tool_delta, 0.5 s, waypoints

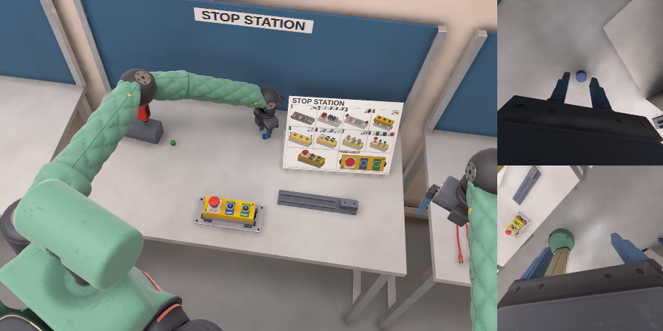R 441 877 424, 0 100 0, 80 0 -59, 110. L 92 1490 1134, 0 100 0, 54 0 -84, 38. Base. Camera 1525, 1 84 54, 100 -2 0

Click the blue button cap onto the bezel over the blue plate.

R501500501 L498502521 B500500500
